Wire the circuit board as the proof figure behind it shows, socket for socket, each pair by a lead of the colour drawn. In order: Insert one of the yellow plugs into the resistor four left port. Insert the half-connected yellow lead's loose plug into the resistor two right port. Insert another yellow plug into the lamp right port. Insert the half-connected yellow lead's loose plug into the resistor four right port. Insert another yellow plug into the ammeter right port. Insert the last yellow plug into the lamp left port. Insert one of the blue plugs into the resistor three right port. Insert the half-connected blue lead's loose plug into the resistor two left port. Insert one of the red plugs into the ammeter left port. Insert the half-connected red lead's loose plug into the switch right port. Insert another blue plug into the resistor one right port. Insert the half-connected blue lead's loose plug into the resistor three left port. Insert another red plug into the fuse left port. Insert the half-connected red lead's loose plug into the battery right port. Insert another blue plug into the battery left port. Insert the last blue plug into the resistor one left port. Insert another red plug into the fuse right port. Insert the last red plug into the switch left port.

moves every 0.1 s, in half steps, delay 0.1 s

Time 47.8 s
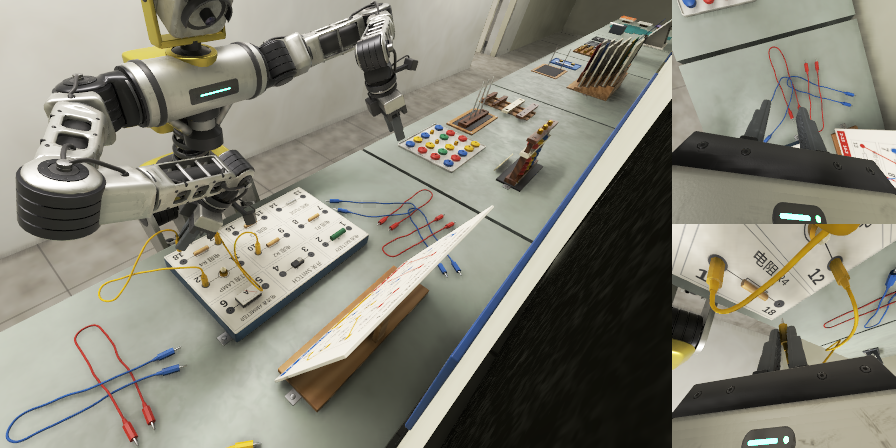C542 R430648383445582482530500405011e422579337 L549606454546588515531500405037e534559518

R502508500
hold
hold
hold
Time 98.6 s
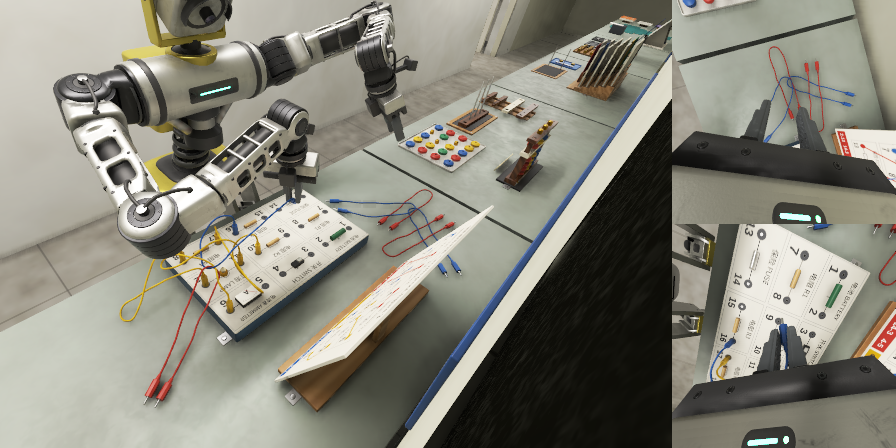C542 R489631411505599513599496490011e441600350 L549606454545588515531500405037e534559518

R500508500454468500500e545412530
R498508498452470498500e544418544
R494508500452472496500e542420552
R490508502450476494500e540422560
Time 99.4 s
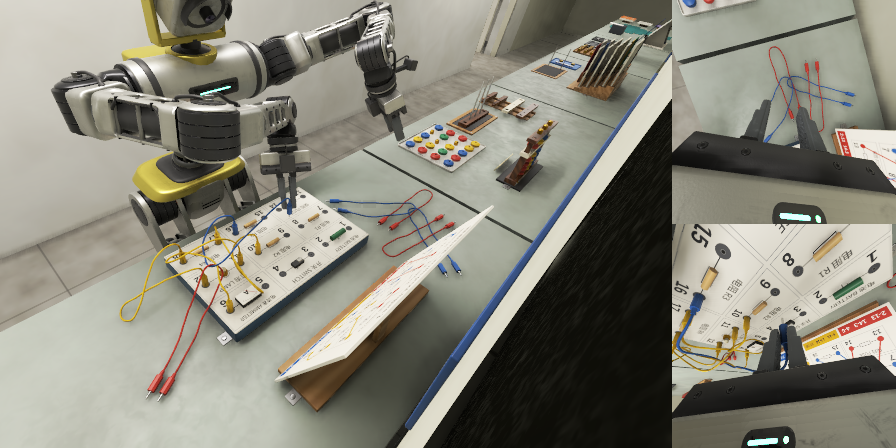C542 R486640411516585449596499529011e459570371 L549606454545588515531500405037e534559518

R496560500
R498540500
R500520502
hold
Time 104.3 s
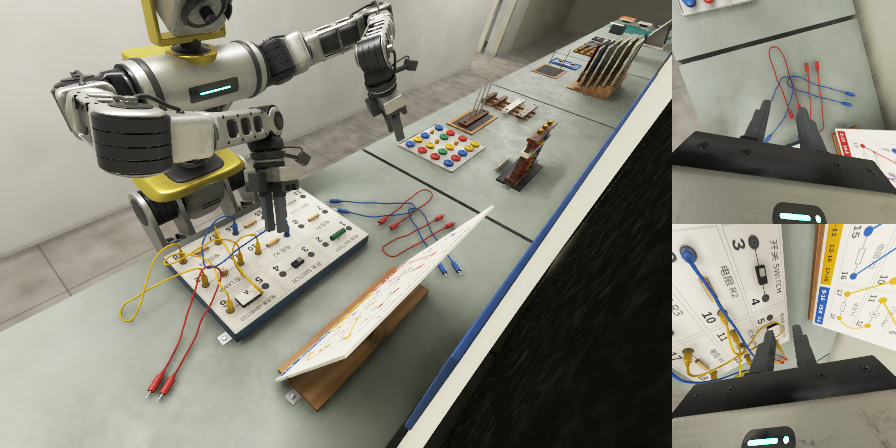C542 R482631382517584448570453447025e442564351 L549606454545588515531500405037e534558518

R485496425505558462500
R483500427505558464500
R481500427503558464503
R477502429501558464500
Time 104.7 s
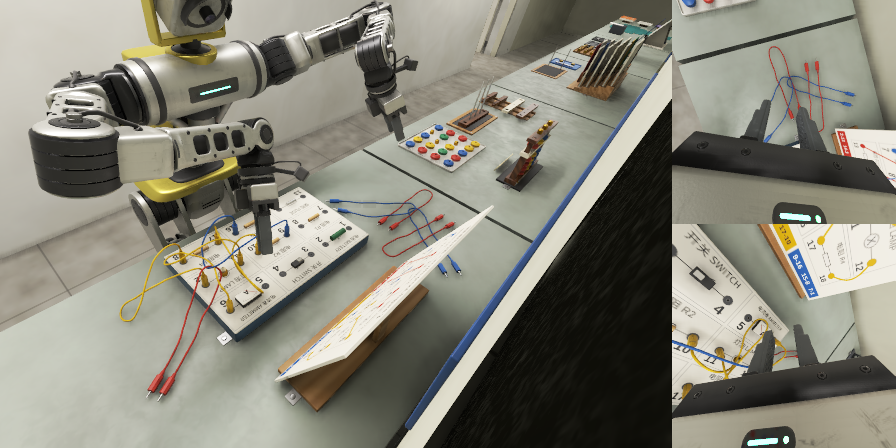C542 R478630366516582444526442423031e429566342 L549606454545588515531500405037e534558518

R473504431501558464500
R470508433501558464500
R468512435501558464503
R464514439499558464500e451518484
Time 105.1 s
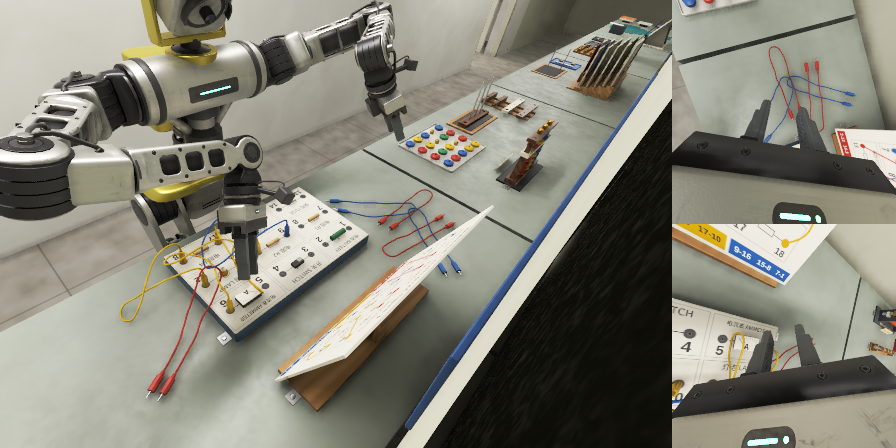C542 R472631351512578439476443422034e417570336 L549606454545588515531500405037e534558518

R460514440497558464500
R460516442497558464500
R456522444497558464503
R454526448497558464500
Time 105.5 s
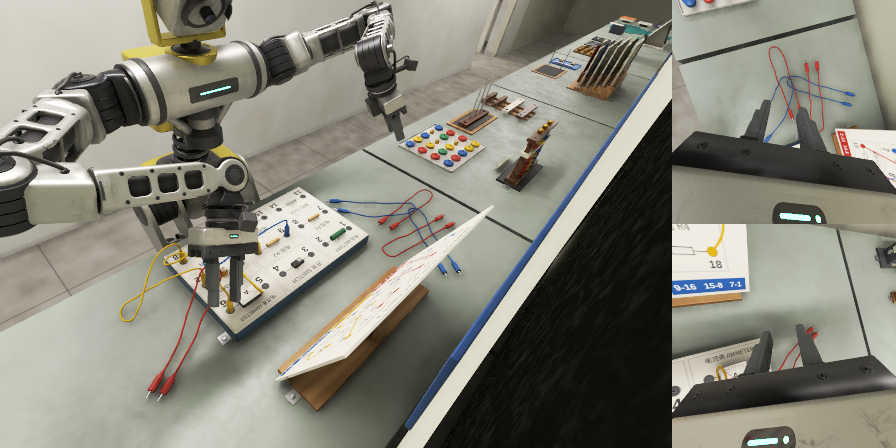C542 R464635338506575435432455442037e406575333 L549606454545588515531500405037e534559518

R452528454497558466500
R450532458497558466500
R447540462495558464500e460524501
R447548466495558466500
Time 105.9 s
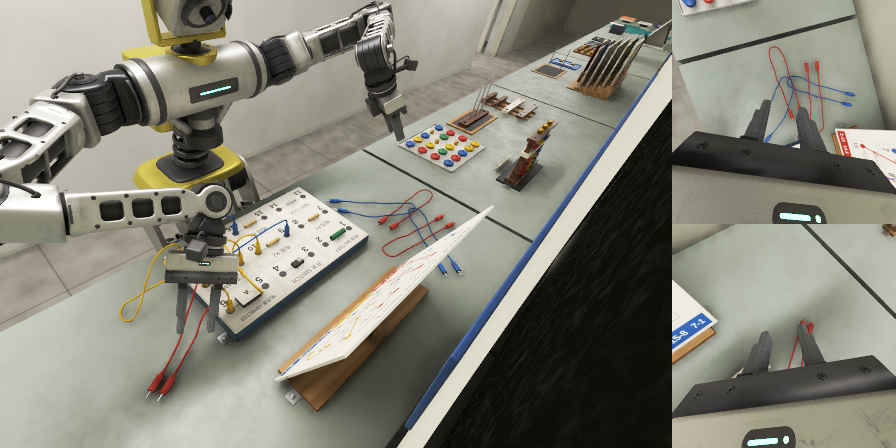C542 R453641328496574433405476479037e396581331 L549606454545588515531500405037e534559518

R453552472497552468500
R463554479499540474500
R473550485499528482500
R486534491498516490500
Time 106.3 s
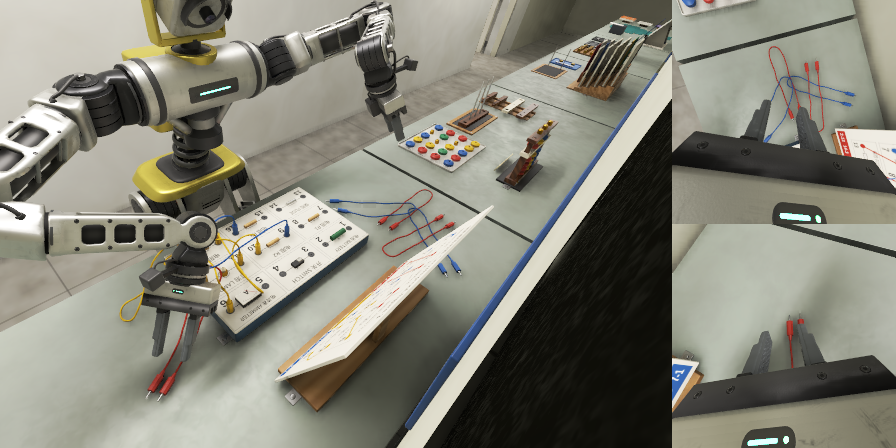C542 R444653323489574434401497513037e388587332 L549606454545588515531500405037e534559518

R496518496
hold
hold
hold
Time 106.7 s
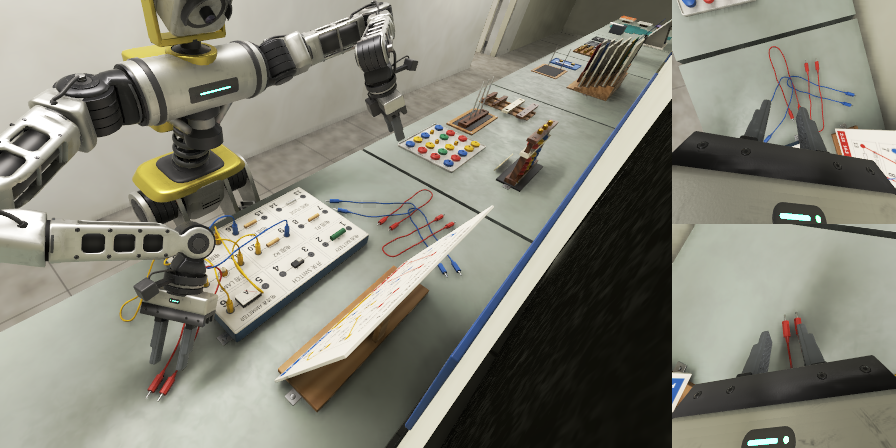C542 R443656322488574434402500518037e387590332 L549606454545588515531500405037e534559518

R500508496502502500488e500510500 Le498510500
R500518490502504500481
R501524486500508500500
R501524486500508500500
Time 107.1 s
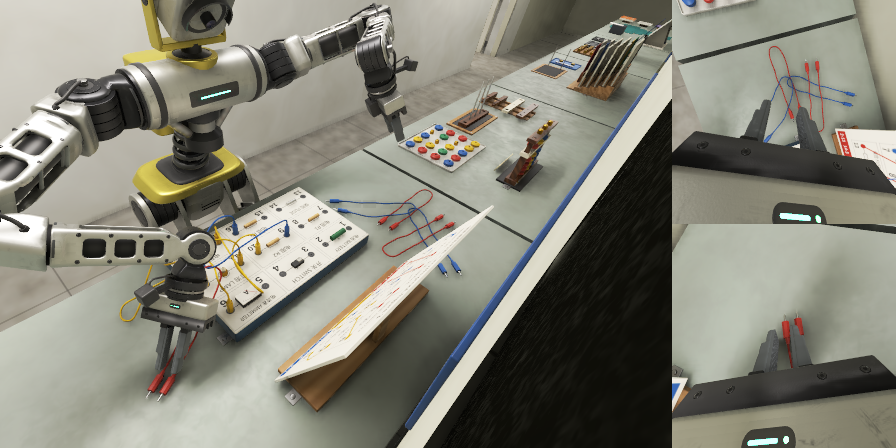C542 R443659320486575435402500520018e387591332 L550606454545588515531500405037e533560518

R500522488500506500500
R500516492500504500500
hold
hold
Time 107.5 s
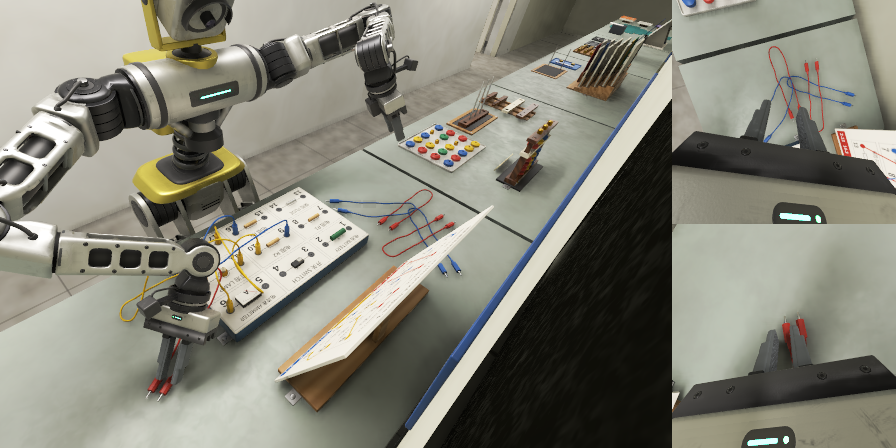C542 R443663318484575435403500524018e389593332 L549606454545588515531500405037e533560518

hold
R500510496
R498520494500502500500
R498522496
R498518496
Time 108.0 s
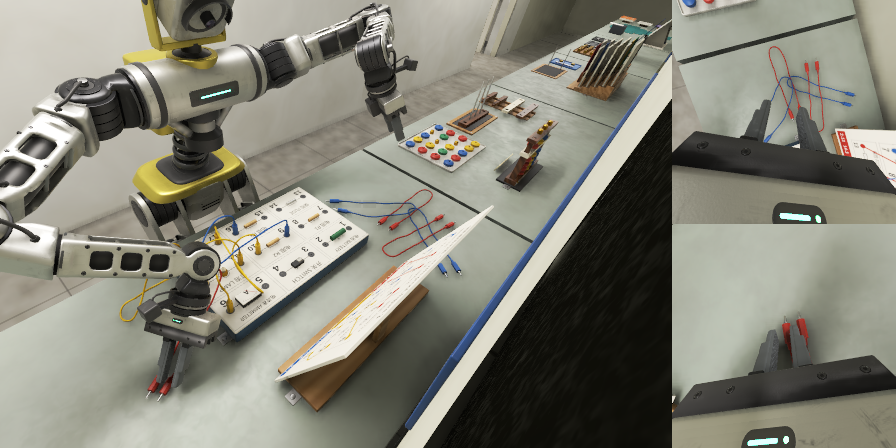C542 R443665318483575435403500525018e390594332 L549606454545588515531500405037e533560518

hold
hold
R500502500500500500482
hold
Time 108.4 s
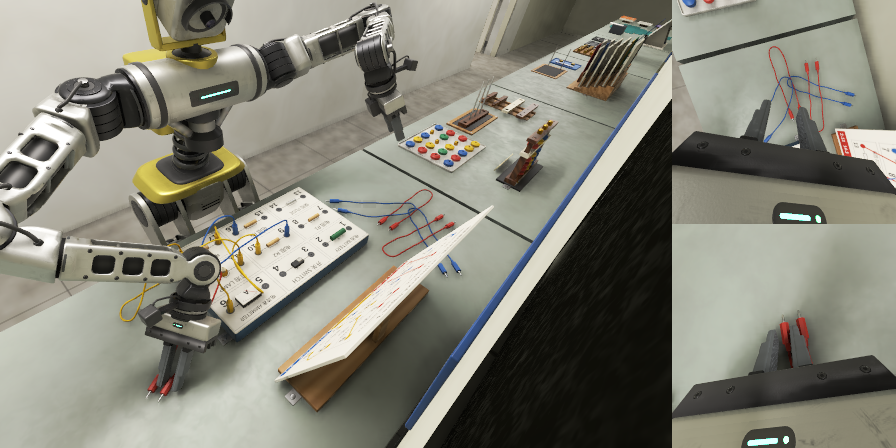C542 R443667317483575435403500525018e390595332 L549606454545588515531500405037e533560518

hold
hold
hold
hold
R502476502502500500500
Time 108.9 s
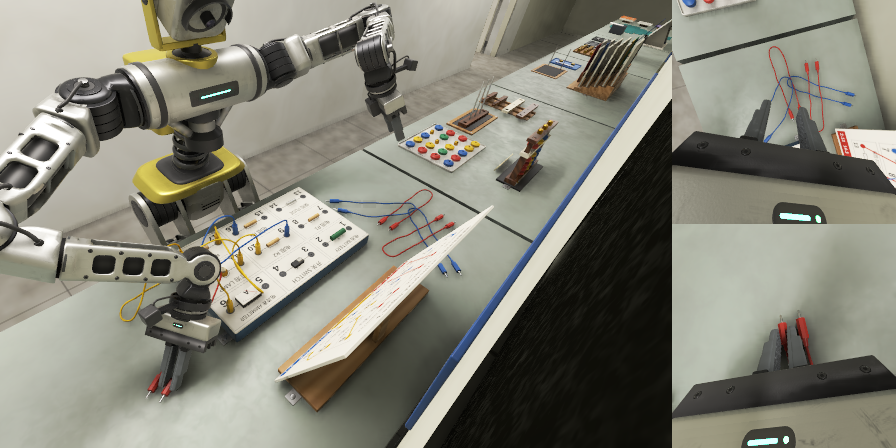C542 R443667317483574435403500525011e390595332 L549606454545588515531500405037e533560518

R506446506506500498500
R515416517520502493500
R523404531534506489500
R532412545547506486500e486458499
